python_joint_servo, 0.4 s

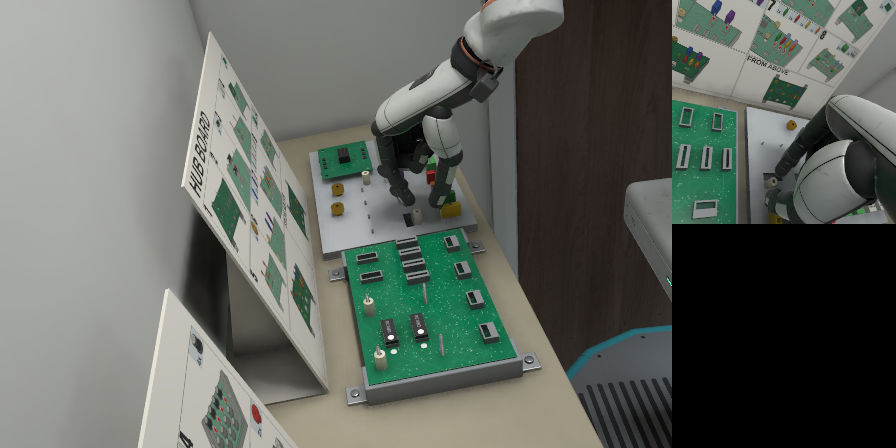R joints -10 -16 134 -45 40 47, 510 29 51, 0 1 -100, 92 -39 0, 6, tips 21 47 177, 22 86 178, 9 62 105, -14 57 94, -31 56 85. Torso joints 393. Camera 529 809 561, 11 -82 -57, -99 -2 -17
arm.servo_j([-0.180, -0.273, 2.333, -0.779, 0.699, 0.822])
arm.gripper.move(0.006)
arm.move_thumb(0.021, 0.047, 0.177)
arm.move_index(0.022, 0.086, 0.178)
arm.move_middle(0.009, 0.062, 0.105)
arm.move_ring(-0.014, 0.057, 0.094)
arm.move_little(-0.031, 0.056, 0.085)
torso.move(0.393)

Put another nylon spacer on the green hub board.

arm.servo_j([-0.180, -0.267, 2.332, -0.791, 0.706, 0.826])
arm.move_index(0.022, 0.085, 0.178)
arm.move_little(-0.030, 0.056, 0.084)
